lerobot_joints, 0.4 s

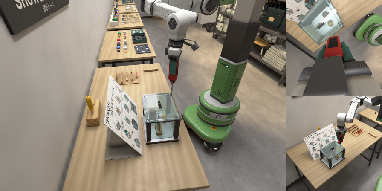R joints 17 95 -94 118 92 -85 147, 739 266 370, 1 -1 -100, -72 -69 0, 46. Torso joints 594. Base. Camera 1189 867 768, -33 -73 -60, -90 44 -4
{"j1.pos": 17.1, "j2.pos": 95.2, "j3.pos": -93.9, "j4.pos": 117.8, "j5.pos": 92.3, "j6.pos": -84.7, "j7.pos": 146.6, "grip.pos": 49, "t1.pos": 594.0, "forward.pos": 0.0, "left.pos": 0.0, "turn_left.pos": 0.0}

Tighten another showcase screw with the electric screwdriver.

{"j1.pos": 2.9, "j2.pos": 94.3, "j3.pos": -94.9, "j4.pos": 99.4, "j5.pos": 92.7, "j6.pos": -85.0, "j7.pos": 142.4, "grip.pos": 39, "t1.pos": 593.4, "forward.pos": -0.2, "left.pos": -0.1, "turn_left.pos": 0.0}
